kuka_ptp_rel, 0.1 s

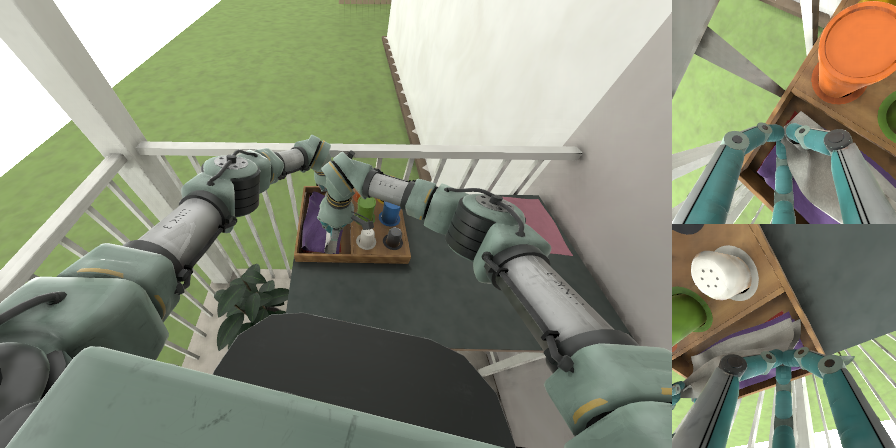R joints 71 -3 -89 66 -138 92 93, 526 111 113, 8 12 -99, -65 76 4, 0, tips 0 -8 144, 5 2 143, -8 4 144. L joints 73 12 -98 36 -108 48 -94, 747 148 87, 46 -15 -88, -33 -94 -2, 3, tips 0 12 145, 7 -4 145, -7 -4 145. Torso joints 457. Base. Head 12 52. Camera 98 16 707, 61 12 -79, 20 -98 0

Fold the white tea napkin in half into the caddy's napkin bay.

R: PTP_REL {A1 -0.40, A2 -0.75, A3 -0.08, A4 -1.11, A5 -0.12, A6 -0.43, A7 -0.10}
L: PTP_REL {A1 -0.28, A2 0.56, A3 0.20, A4 0.53, A5 0.09, A6 -0.58, A7 -0.15}
L: GRIP(0.0)
